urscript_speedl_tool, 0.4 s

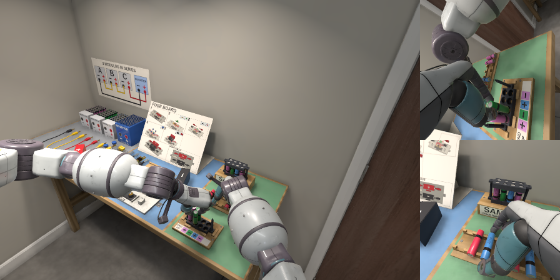R 62 732 758, -40 89 22, 50 1 86, 48, tips 21 11 153, 22 104 155, 8 54 93. L -26 664 608, -5 93 37, -98 4 -22, 4, tips 21 -39 153, 24 -72 155, 9 -56 78. Base. Camera 1622, 2 50 86, 100 -4 0

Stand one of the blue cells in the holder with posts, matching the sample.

speedl(in_tool([0.000, 0.000, 0.000, 0.00, 0.00, 0.00]), a=5) # right
rq_move(174) # right
set_thumb([0.000, 0.011, 0.000]) # right
set_index([0.000, -0.014, 0.000]) # right
set_middle([0.000, 0.000, 0.000]) # right
speedl(in_tool([0.007, 0.000, 0.014, 0.00, 0.00, 0.00]), a=5) # left
rq_move(255) # left
set_thumb([0.000, 0.000, 0.000]) # left
set_index([0.000, 0.000, 0.000]) # left
set_middle([0.000, 0.000, 0.000]) # left
set_base([0.000, 0.000, 0.000])
